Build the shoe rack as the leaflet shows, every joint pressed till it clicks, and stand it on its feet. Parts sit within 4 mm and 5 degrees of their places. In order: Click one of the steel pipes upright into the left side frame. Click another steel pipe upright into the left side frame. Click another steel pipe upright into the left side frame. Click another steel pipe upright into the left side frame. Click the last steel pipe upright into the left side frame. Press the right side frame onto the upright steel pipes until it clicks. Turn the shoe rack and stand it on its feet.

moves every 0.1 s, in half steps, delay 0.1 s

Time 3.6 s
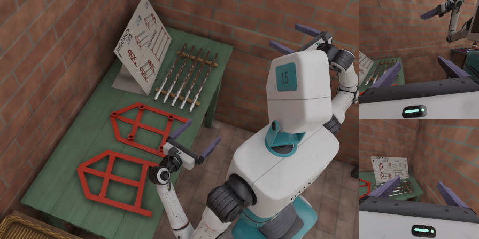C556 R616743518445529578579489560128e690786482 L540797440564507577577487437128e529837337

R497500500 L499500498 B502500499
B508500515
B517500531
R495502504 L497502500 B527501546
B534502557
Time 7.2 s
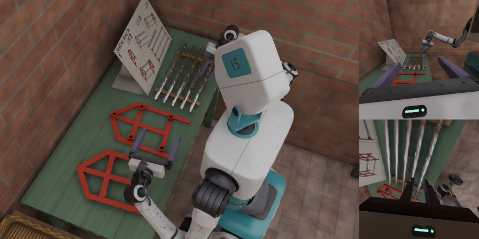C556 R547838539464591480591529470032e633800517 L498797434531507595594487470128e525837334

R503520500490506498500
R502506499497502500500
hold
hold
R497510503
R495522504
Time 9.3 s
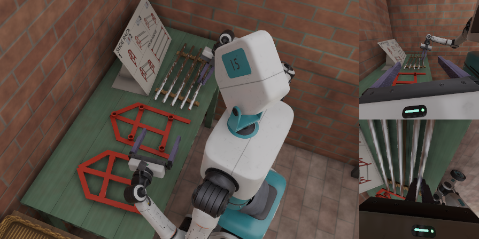C556 R543843539463590476591529468014e630802517 L498797434531507595594487470128e525837334

R416436464520460530500e464506513
R403440457521456534500e454516511
R400442454523456536500e448516510
R400444454527456538500e446516507
R400444454531456536500e441516505
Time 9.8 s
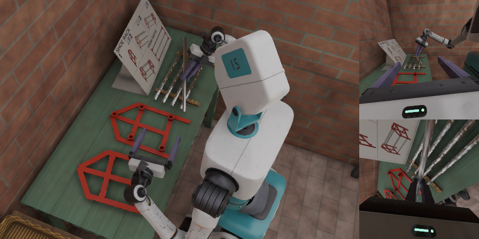C556 R519826528448582477582555512014e620802522 L498797434531507595594487470128e525837334

R398442455533458538500e436516505
R398442455534460537500e433516502
R397448454537462537500
R396454452540462537500
R396460452541462539500
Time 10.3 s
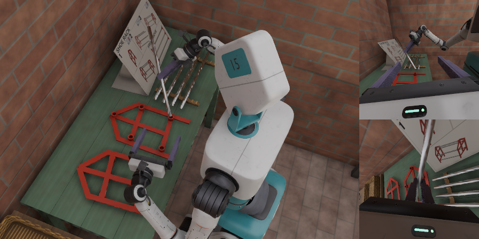C556 R491811515431569478547565560014e601806523 L498797434531507595594487470128e525837334

R394464454544464539500
R392468453547468539500
R392468451548470538500
R393468452550472536500
R394470454552474537500
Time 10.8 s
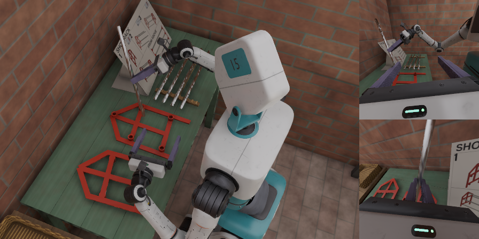C556 R461801502417552480502539592014e582808519 L498797434531507595594487470128e525837334

R405478457549478532500
R420488465540482529500
R446506477527488519500
R471524488515494511500
R489526496
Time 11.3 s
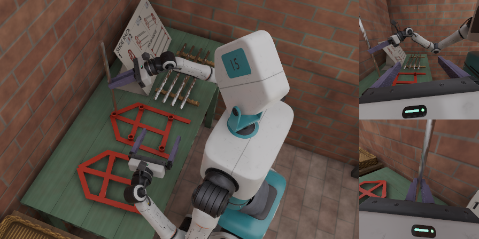C556 R440798492409538482480501598014e568808514 L498797434531507595594487470128e525837334

R497522500
R500510503500500500500
hold
R501502502
hold
hold
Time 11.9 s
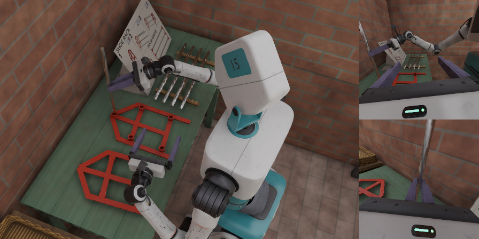C556 R440802492409537481480499598014e568810513 L498797434531507595594487470128e525837334

hold
R500504500498500501500
R500510500
R500518500
R500526500
R500530500
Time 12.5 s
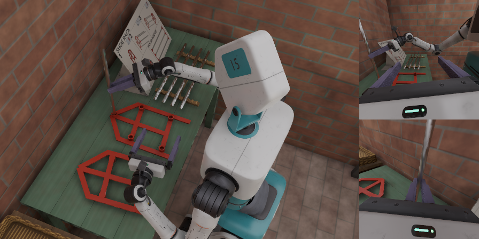C556 R440805492409536481480500598014e569811512 L498797434531507595594487470128e525837334

R500532500
R500530500500500497500
R502534499
R500548500501500492500
R500562500
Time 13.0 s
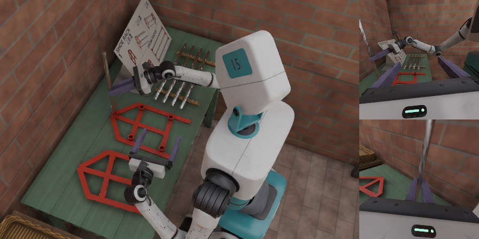C556 R440809492408535481480499598014e571813511 L499797433531507595594487470128e525837334

R500568500502500487500
R500574500
R500576500
hold
hold
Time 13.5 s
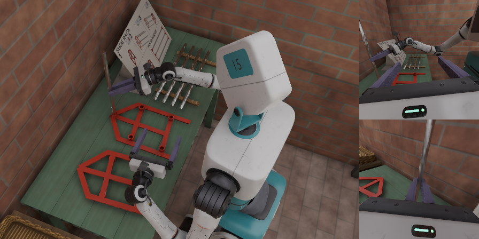C556 R440809492407532481480499598014e572814511 L499797433531507595594488470128e525837334

R500568500503500482510
R500560500501500483521
R500542500501500486500
R503524500501500489500
R513508502501500492500
R526468506500500500500
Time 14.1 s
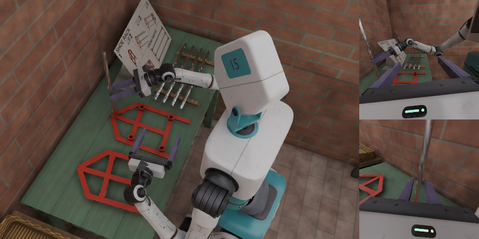C556 R440812492408536481480501598035e572815511 L498797434531507595594487470128e525838334

R551488514492504494500
R569508522480508486500
R576526530465514477500
R571540534453520469496
R568550536448524463500
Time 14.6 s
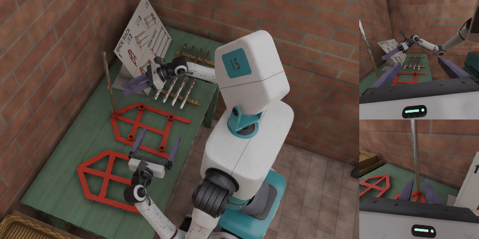C556 R456813498412543481490522597035e583814515 L498797434532507595594487470128e525837334

R568552536446528462500
R574548540448532461500
R580544544451534461500
R590538552453538461500e550490510
R599534557453540461500e554486511
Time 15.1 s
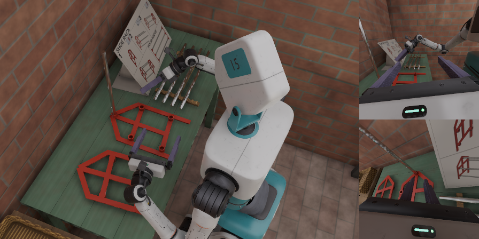C556 R477826509425563479531562572031e595813517 L498797434531507595594487470128e525837334

R605532561456540461500
R606530562458542460500
R607528561461544460500
R607530561462546459500
R607530561465550459500
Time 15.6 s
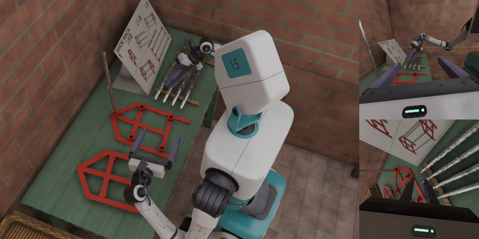C556 R506834526442578477575562523031e612807521 L498797434532507595594487470128e525837334

R606528562469552461500e545468506
R602526557472550461500e538472504
R592524553474544464500e528472505
R571520539482532473500
R545514525489522481500
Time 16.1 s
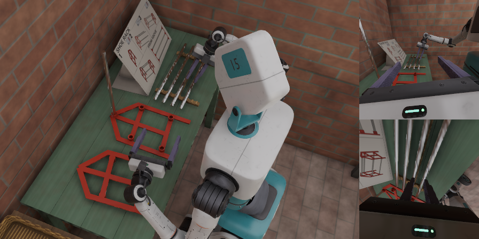C556 R533841541461589476590532471031e624799522 L498797434531507595594487470128e525837334

R520506511
R507502505
R501500502500500500500
hold
R497502500
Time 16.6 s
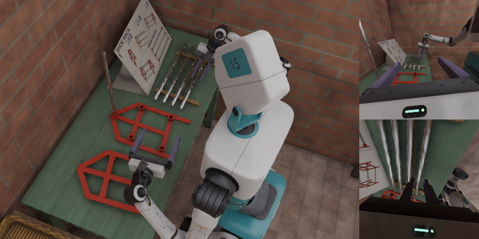C556 R537842543464590475590526464031e625796523 L498797434531507595594487470128e525837334

R497510500
R494520502
R491536502
R490544503
R490538506502500499500
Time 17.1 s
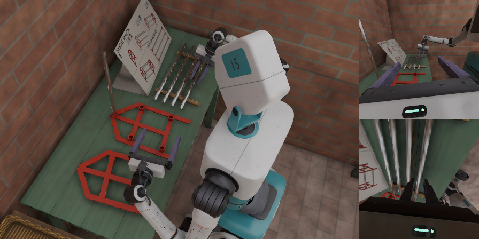C556 R536848543464590475590525464031e624798522 L498797434531507595594487470128e525837334

R493526504502500499468
R496514501
hold
hold
hold
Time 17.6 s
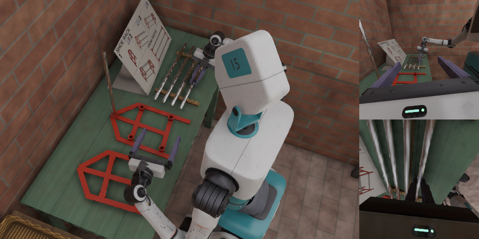C556 R535852544465590475590525464015e622801522 L498797434531507595594487470128e525837334

hold
R500496500
R500482500
R497466497501498502500
R487444485504490507500
R474430470506480513500e495492507
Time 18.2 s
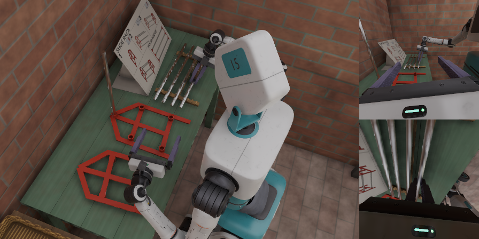C556 R534849544464590475590526464014e622799522 L498797434531507595594487470128e525837334

R456428451513466521500e490502503
R440434433518456530500e486512499
R431438422520450536500
R428440419523448539500
R427442418524448540500
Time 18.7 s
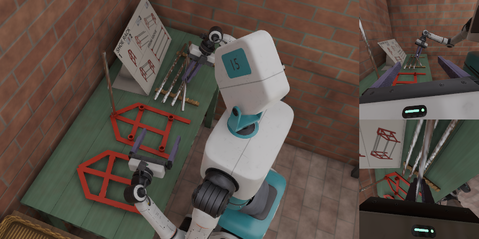C556 R521830529454585474588548500014e619800523 L498797434531507595594487470128e525837334

R427442418527450540500
R428440419529452541500
R428442419531454542500e449526493
R428450419532456541500e446528489
R428456419535458541500e444524487
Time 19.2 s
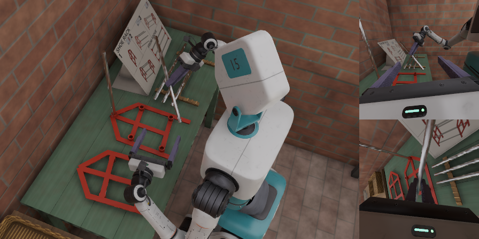C556 R501814507437572469552568552014e608805523 L498797434531507595594487470128e525837334

R427460418538460544500
R428466416539462543500
R430468418542464543500
R428468419542466543500
R428468419543468544500
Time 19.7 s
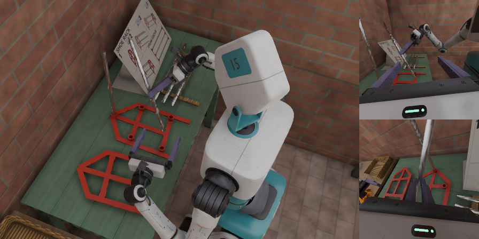C556 R481804484424556467501551586014e592811519 L498797434531507595594487470128e525837334

R431470422545472543500
R439478429541476539500
R447490438536478533500
R465508459522486523500
R480522480512494514500
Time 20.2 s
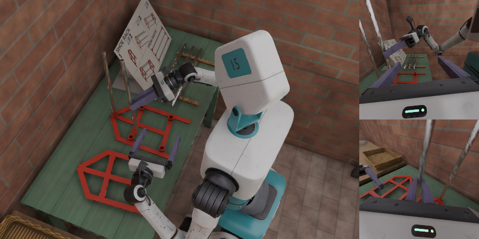C556 R464797464415540465465507593014e577814513 L498797434531507595594487470128e525837334

R492526494505498506500
R499520498
R501510502
hold
hold
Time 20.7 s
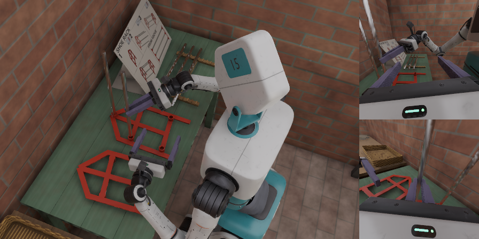C556 R461802461414536464462500592014e578817511 L498797434531507595594487470128e525837334

hold
R500506500
R500514500
R500524500
R500530500
R500534500500500497500
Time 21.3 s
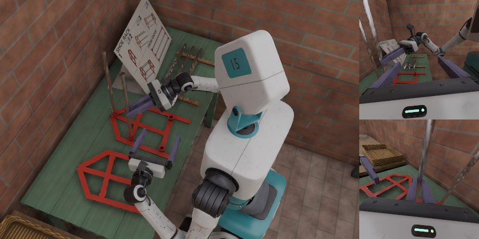C556 R461805461414536464462500592014e579818510 L498797434531507595594487470128e525837334

R500534500
R500536500502500496500
R501546502502500493500
R501556502502500490500
R501564502502500487500
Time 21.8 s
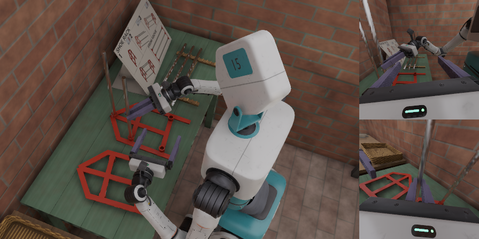C556 R461809461413535464462499592015e582819509 L499796433531507595594487470128e525837334

R498566501
hold
hold
R500558500505500485510
R500550500505500485521
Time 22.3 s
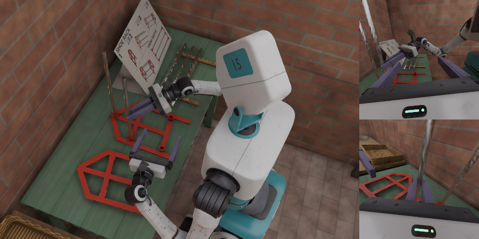C556 R461809461413533464462499592014e583820509 L499797433531507595594487470128e526837334

R498536501504500486500
R500508500502500493500
R515466505500500503500
R531474515497502500500
R547490531489506491500
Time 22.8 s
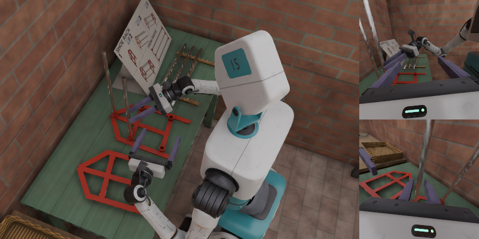C556 R463810462414537464462501592035e583820509 L498797434531507595594487470128e525837334

R561502543480510480500
R558512553468518469500
R548522559456524461496
R542528561451530455500
R542528564452534454500
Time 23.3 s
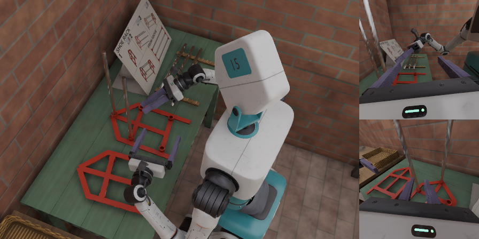C556 R478813475419548465482535592035e596816515 L498797434531507595594487470128e525837334

R546530569455536454500
R552534576457540456500
R557538588458544457500
R562540594459544456500
R566540599461546454500
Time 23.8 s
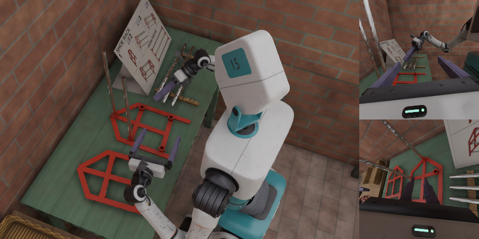C556 R492822496431566469535567565031e605811519 L498797434531507595594487470128e525837334

R566540599462546456500
R566540599466548458500
R567540600469552458500
R566538602472556458500e518476511
R566538602475556458500e509478511
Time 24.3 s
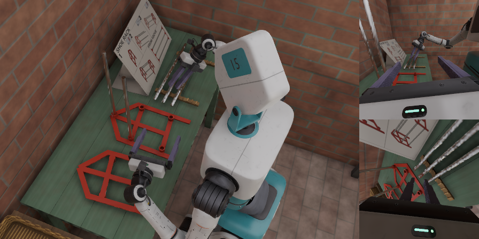C556 R511832524447580472581557514031e614802523 L498797434531507595594487470128e525837334

R564538596477554461500e502478511
R560534588480550464500e496480511
R546526563485538473500
R529516541490524482500
R514508520497510490500
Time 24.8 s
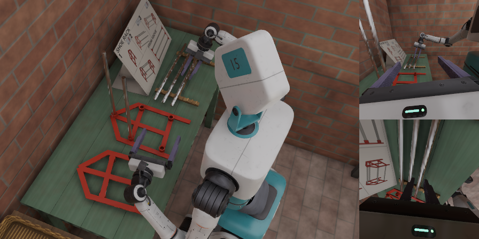C556 R526841546462589475590528467031e615797526 L498797434531507595594487470128e525837334

hold
hold
hold
R497510503
R494522502500502500500
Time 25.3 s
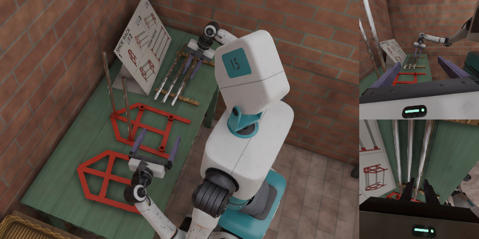C556 R527842547464590475590526464031e614797526 L498797434531507595594487470128e525837334

R490536503
R487546503501500502500
R489540502
R493528504501500502468
R497514503
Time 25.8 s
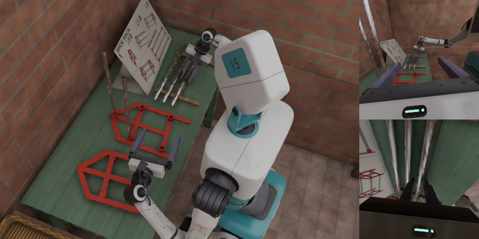C556 R524851548464590476590526464031e612800525 L498797434531507595594487470128e525837334

hold
R500500500
hold
hold
R500496500
R499482498
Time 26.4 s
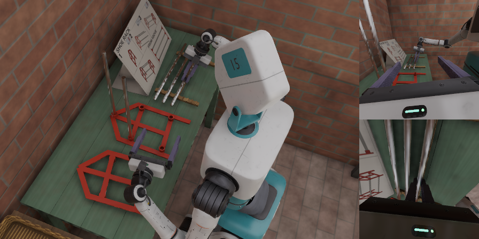C556 R524852548464590476589527464014e612801525 L498797434531507595594487470128e525837334

R498462494501498502500
R493442477504488507500
R487428454506474516500
R479430423511456525500e519500497
R472442400515444532500e518512490
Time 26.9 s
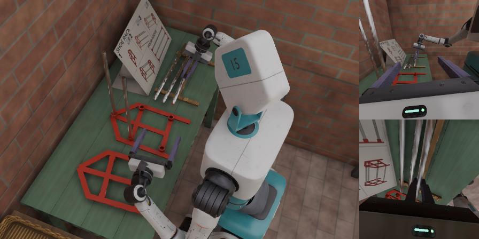C556 R522841543460588475591533474014e614798526 L498797434531507595594487470128e525837334

R467448388516440537500
R469448384517438538500
R468450383517436538500
R469450384517436538500
R468448385520440541500e474530488
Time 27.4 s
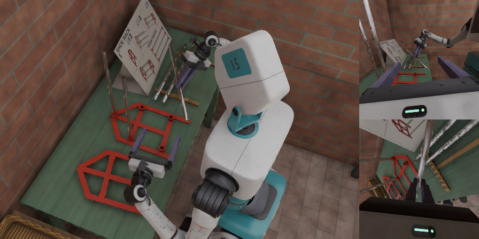C556 R514826513450578463573561531014e616801523 L498797434532507595594487470128e525837334

R469448384521444546500e471534485
R471448386523448549500e471532485
R469448387525450550500e466530485
R469448387526452552500e457530484
R469448387526452552500e449530483
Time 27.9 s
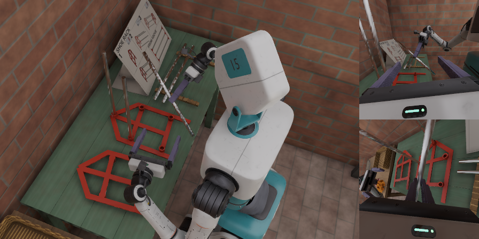C556 R506812482442565451516568571014e607809520 L498797434531507595594487470128e525837334

R472450390524452553500
R475452397524452553500
R481462419528456555500
R485472442527460556500
R490482461526466554500
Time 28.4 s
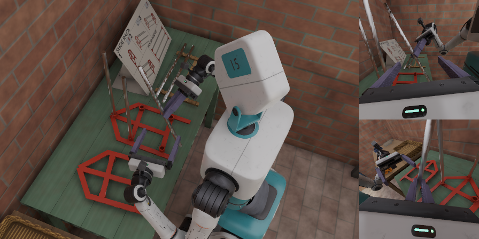C556 R498799454438549439453539579014e593815516 L498797434531507595594487470128e525837334

R493494474525472550500
R495512485517480535500
R498526494510488521500
R500526497
R502520499
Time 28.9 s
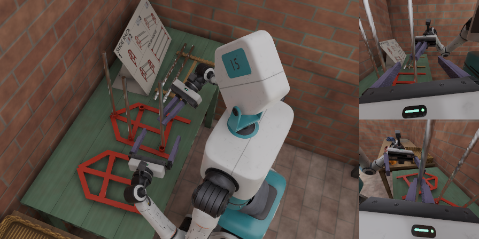C556 R496799447437537432427501568014e596820511 L498797434531507595594487470128e525837334

R500510500500500500500
R500504500
hold
hold
R500504500501500502500
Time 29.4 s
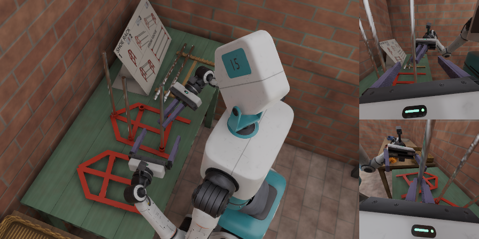C556 R497802447437536432427500568014e598821510 L498797434531507595594487470128e525837334

R502510499
R502518499
R500526500
R500530500
R500532500502500499500
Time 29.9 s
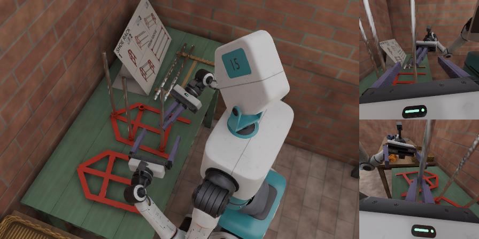C556 R497807447436536432427499568014e601822509 L498797434531507595594487470128e525837334

R500532500
R500532503505500496500e509508489
R500542503e507508489
R498548501506500492500
R500548500
